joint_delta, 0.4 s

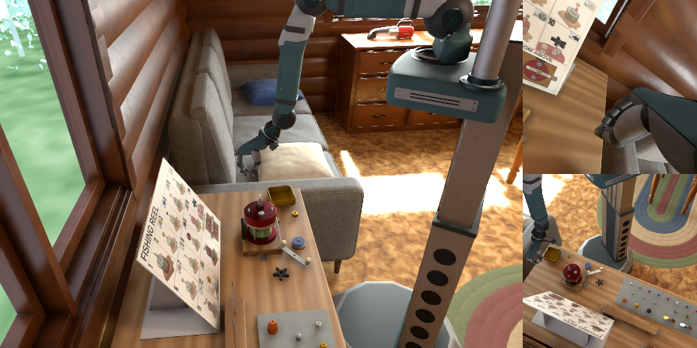R joints -19 78 97 -31 6, 551 189 125, -2 6 -100, 97 24 0, 6, tips 23 35 124, 21 58 125, 4 54 123. Torso joints 961. Base. Camera -72 1126 839, 44 -72 -54, -86 -51 -1

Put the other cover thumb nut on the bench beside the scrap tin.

R509650347500497494t501512496i499489496m500499500 B500500500
